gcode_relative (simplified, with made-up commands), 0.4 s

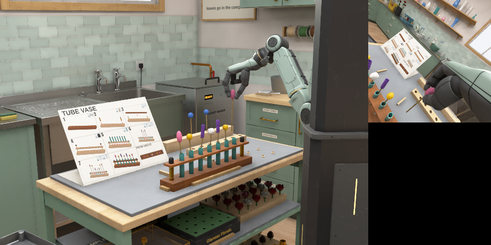R 427 283 304, 10 19 -98, 40 89 22, 10, tips 20 41 149, 31 71 149, 8 71 150, -13 51 69. Base. Camera -1382 484 592, 98 0 -22, 0 -100 -1

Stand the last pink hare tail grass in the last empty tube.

G91 G1 X-29.7 Y1.3 Z0.0 A0.0 B-0.1 C3.3 S0.0
